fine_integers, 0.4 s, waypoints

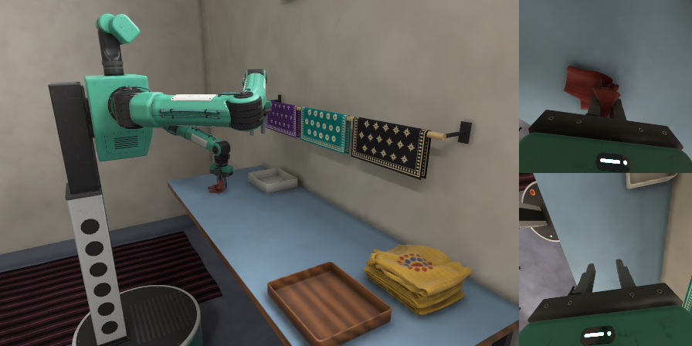R 545 -227 364, 1 1 -100, 100 1 1, 40. L 501 123 18, -4 4 -100, 61 -79 -6, 15. Base. Camera -67 -1464 637, 42 85 -31, 89 -45 -3
54458,-22747,36366,-22109,-22257,-199,4017,50095,12331,1792,-29213,-9963,406,1483,0,0,0

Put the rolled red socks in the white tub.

54453,-22755,36370,-22111,-22260,-197,4017,50332,12306,2436,-29301,-10072,384,989,5,-17,1
